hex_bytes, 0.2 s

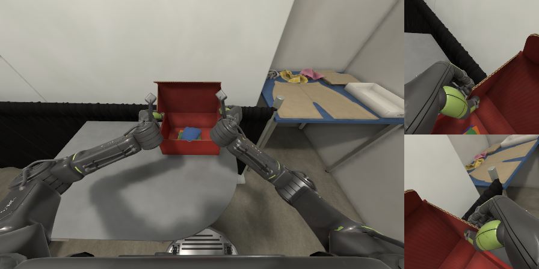R 89 360 469, -35 45 83, 92 1 38, 0, tips 16 42 122, 20 56 124, 4 56 124, -12 58 121, -28 61 109. L -180 376 457, 34 49 80, 93 -3 -38, 8, tips 16 -39 122, 20 -62 124, 4 -64 125, -12 -60 122, -28 -62 109. Base. Head 0 48. Camera 1361, 0 74 67, 100 0 0

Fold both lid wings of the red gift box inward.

80C7798237D6802814FFF800800800800800800800800800800800800800800800810826815800800800EA5800800800800800800800800800800800800800800800800800800800800
